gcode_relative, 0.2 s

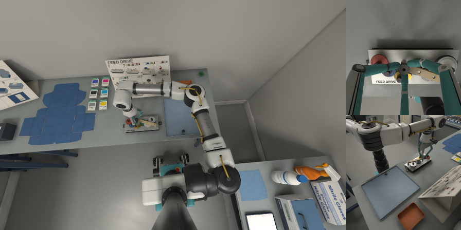R 454 203 879, 0 0 -100, -53 -85 0, 19, tips 0 -14 198, 16 6 199, -12 11 199. Base. Camera 109 -8 1789, 36 -4 -93, -12 -99 0

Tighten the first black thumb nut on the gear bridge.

G91 G1 X0.5 Y0.1 Z0.0 A-0.1 B-0.5 C-1.1 S19.1
M100 (index) 0.0 1.0 0.0
M100 (middle) -1.0 -0.9 0.0
